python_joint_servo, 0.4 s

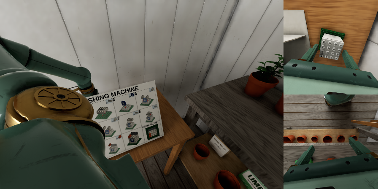R joints 109 53 -94 118 -118 110 -151, 430 -227 1017, 0 0 -100, 0 100 0, 110. L joints 65 118 -102 108 108 -53 -23, 167 606 839, 1 0 -100, 41 91 0, 77. Torso joints 305. Base. Head 55 42. Camera 127 69 1347, 43 61 -67, 82 -57 0
right.servo_j([1.897, 0.930, -1.646, 2.059, -2.068, 1.926, -2.640])
right.gripper.move(0.110)
left.servo_j([1.137, 2.061, -1.776, 1.888, 1.881, -0.930, -0.407])
left.gripper.move(0.077)
torso.move(0.305)
base.move(0.000, 0.000, 0.000)
head.move(0.959, 0.732)

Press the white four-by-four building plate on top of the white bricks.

left.servo_j([1.135, 2.067, -1.767, 1.894, 1.886, -0.938, -0.405])
left.gripper.move(0.078)
